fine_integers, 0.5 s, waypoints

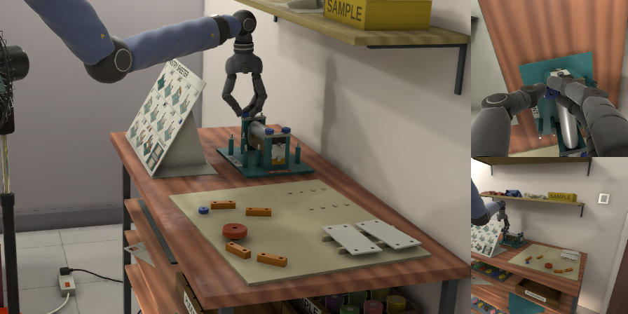R 949 -423 898, 3 -4 -100, 60 -80 5, 6, tips 0 -16 176, 15 5 176, -15 21 178. Base. Camera -1007 -1558 1464, 82 49 -30, 52 -85 4
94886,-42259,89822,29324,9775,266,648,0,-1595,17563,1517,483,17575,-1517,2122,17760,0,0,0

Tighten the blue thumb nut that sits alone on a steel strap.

95094,-42601,89822,30686,3647,83,0,0,1028,16149,1517,-821,16952,-1517,-368,16768,2,-2,-6
